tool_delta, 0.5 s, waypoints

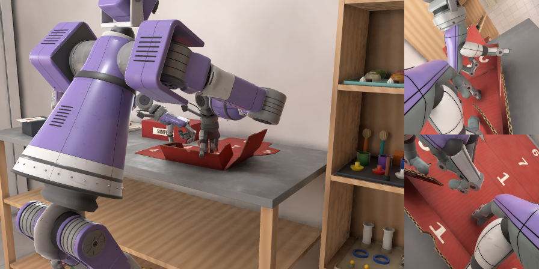R 15 395 1431, -8 94 -34, 22 35 91, 96, tips 14 -19 120, 24 106 124, 6 104 126, -10 40 66. L -64 370 1499, 28 96 -3, -93 28 23, 20, tips 16 -22 107, 17 -71 107, 6 -44 75, -10 -40 66. Base. Camera 433, 0 21 98, 100 -1 0

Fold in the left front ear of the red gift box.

R494505515502500500497t492535506i499500499m498498501r500500500 L464545482478494525491t501495500i501509500m500500500r500500500 B500500500
